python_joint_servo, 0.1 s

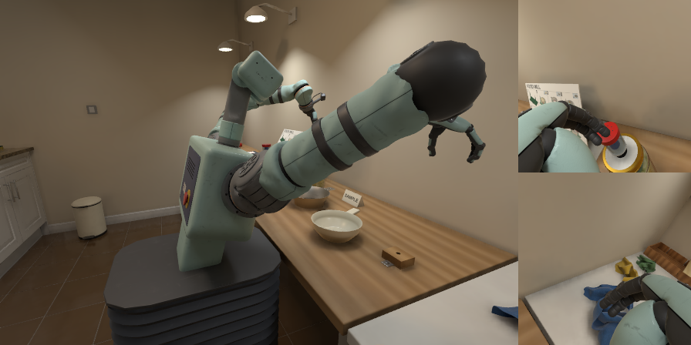R joints 150 83 -109 110 -136 119 -94, 542 -306 1101, 32 11 -94, 32 -95 0, 60, tips 12 3 104, 18 75 106, 3 75 105. L joints 145 81 -107 96 -127 101 -111, 601 316 1117, 25 -18 -95, -58 -81 0, 56, tips 13 -4 105, 18 -73 105, 3 -73 105. Torso joints 140. Base. Camera -73 -658 1210, 35 90 -25, 93 -37 -2
right.servo_j([2.617, 1.447, -1.905, 1.928, -2.373, 2.072, -1.646])
right.gripper.move(0.060)
right.move_thumb(0.012, 0.003, 0.104)
right.move_index(0.018, 0.075, 0.106)
right.move_middle(0.003, 0.075, 0.105)
left.servo_j([2.534, 1.411, -1.869, 1.678, -2.218, 1.764, -1.934])
left.gripper.move(0.056)
left.move_thumb(0.013, -0.004, 0.105)
left.move_index(0.018, -0.073, 0.105)
left.move_middle(0.003, -0.073, 0.105)
torso.move(0.140)
base.move(0.000, 0.000, 0.000)

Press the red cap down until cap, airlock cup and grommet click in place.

right.servo_j([2.614, 1.446, -1.905, 1.927, -2.372, 2.070, -1.645])
right.move_thumb(0.013, 0.003, 0.104)
right.move_middle(0.003, 0.076, 0.105)
left.servo_j([2.504, 1.360, -1.900, 1.551, -2.197, 1.765, -2.051])
left.gripper.move(0.035)
left.move_thumb(0.013, -0.016, 0.105)
left.move_index(0.018, -0.061, 0.105)
left.move_middle(0.003, -0.061, 0.105)
